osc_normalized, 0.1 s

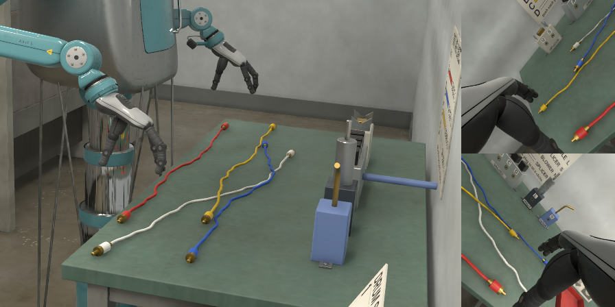R 198 -350 126, 4 -12 -99, 100 0 4, 96, tips 15 -12 123, 21 106 124, 4 106 125. L 194 453 127, 3 13 -99, -100 -1 -3, 96, tips 15 12 123, 21 -106 124, 4 -106 125. Base. Camera 703 -1625 567, -23 93 -29, 97 25 6

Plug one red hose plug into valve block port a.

[-0.001, -0.001, -0.031, 0.000, 0.000, 0.000, -1.00, 0.000, 0.012, 0.003, 0.000, -0.012, 0.003, 0.000, -0.012, 0.000, 0.000, 0.000, -0.031, 0.000, 0.000, -0.007, -1.00, 0.000, -0.012, 0.003, 0.000, 0.013, 0.003, 0.000, 0.013, 0.000, 0.000, 0.000, 0.000]
